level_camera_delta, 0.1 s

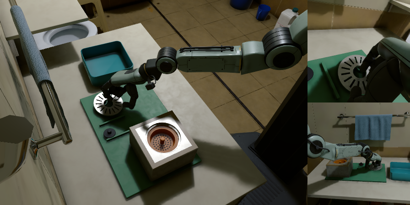R -86 818 638, -21 94 -27, -92 -10 37, 23, tips 23 27 128, 22 85 131, 8 52 90, -13 49 80. Camera 856, 5 78 62, 100 -6 0

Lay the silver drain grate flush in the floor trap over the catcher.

R499508500512501496501t500500500i500500500m500500500r500500500
